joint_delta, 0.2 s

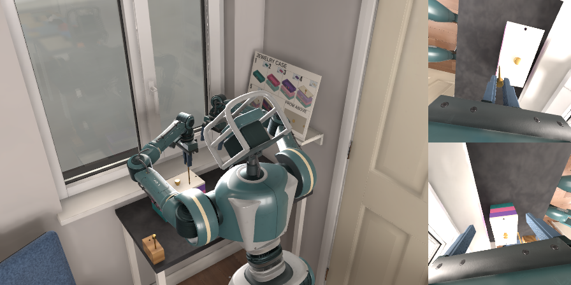R joints 94 32 -81 63 -77 95 113, 574 -185 264, -5 27 -96, -98 -18 0, 110. L joints 96 9 -82 76 93 -101 -20, 487 -7 268, 0 0 -100, 100 4 0, 15. Torso joints 351. Base. Camera -782 658 1240, 72 -46 -52, -55 -84 -2

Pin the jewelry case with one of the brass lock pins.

L504439498405489502459486 B500500500
